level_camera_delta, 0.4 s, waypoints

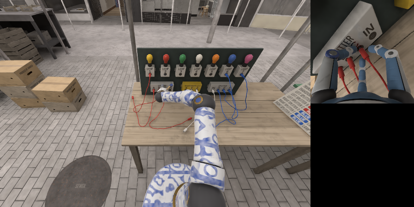R 81 666 795, 18 51 84, 27 80 -54, 34, tips 0 -23 146, 22 13 147, -22 13 147. Base. Head 0 46. Camera 774, 0 72 70, 100 0 0

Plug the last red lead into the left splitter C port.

R504510495524495500503t500498501i500500500m500500500 B500500500 E499500
